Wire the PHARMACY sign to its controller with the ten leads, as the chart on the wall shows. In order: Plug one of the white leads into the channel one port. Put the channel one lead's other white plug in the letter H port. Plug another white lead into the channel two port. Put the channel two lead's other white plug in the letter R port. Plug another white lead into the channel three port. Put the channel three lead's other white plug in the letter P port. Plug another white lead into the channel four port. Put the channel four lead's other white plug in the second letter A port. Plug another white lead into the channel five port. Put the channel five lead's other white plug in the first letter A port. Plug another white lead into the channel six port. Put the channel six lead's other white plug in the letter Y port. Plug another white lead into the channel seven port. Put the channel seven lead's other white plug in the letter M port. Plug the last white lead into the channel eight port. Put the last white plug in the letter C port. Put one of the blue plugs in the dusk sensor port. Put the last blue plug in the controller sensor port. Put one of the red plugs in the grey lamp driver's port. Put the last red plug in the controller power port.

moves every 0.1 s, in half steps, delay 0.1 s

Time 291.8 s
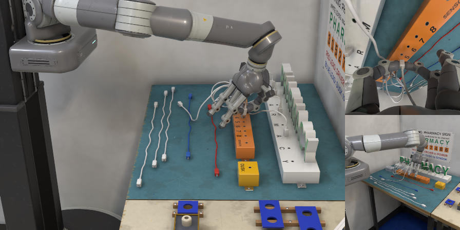C526 R549696656483596521411495454006t500483657i530595676m500512660r470605672e470602612

hold
hold
R501502502492500496500
R500506503484500492500
R500508503480500490500
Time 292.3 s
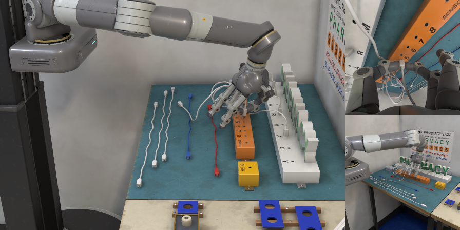C526 R549696656485597519411495454006t500483657i530594676m500512660r470605672e470601612

R498508501479500489500
R498508501483500491500
R498510501488500494500e502498503
R500514500e500506500
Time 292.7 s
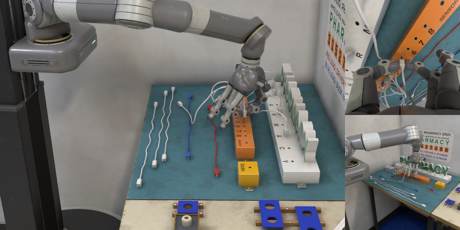C526 R549698656491599505411495455006t500483657i530594676m500512660r470605672e471596613

R500514500e500506500
R500508500
hold
hold
